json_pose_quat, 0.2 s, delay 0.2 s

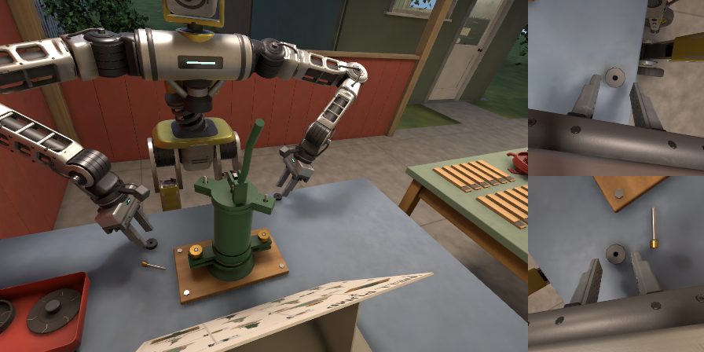R 351 -198 45, 13 35 -93, 94 -35 0, 40. L 270 224 45, -4 -37 -93, -100 10 0, 40. Base. Camera 846 -137 570, -73 36 -58, 37 92 11
{"right": {"position": [0.351, -0.198, 0.045], "rotation": [0.108, -0.807, -0.558, -0.158], "gripper": 0.040}, "left": {"position": [0.270, 0.224, 0.045], "rotation": [0.142, 0.660, -0.727, 0.128], "gripper": 0.040}, "base": [0.000, 0.000, 0.000]}

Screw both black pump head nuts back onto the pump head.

{"right": {"position": [0.354, -0.191, 0.026]}, "left": {"position": [0.270, 0.215, 0.026]}}
